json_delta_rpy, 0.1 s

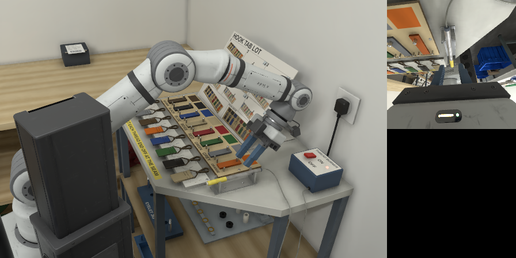R -169 -487 895, 21 59 -78, -94 34 0, 34. Base. Camera -694 226 1533, 61 -59 -53, -68 -73 3

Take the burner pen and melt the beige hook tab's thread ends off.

{"arm": {"position": {"x": 5.0, "y": 9.7, "z": -7.2}, "rotation": {"roll": 1.8, "pitch": -0.6, "yaw": 0.0}}}
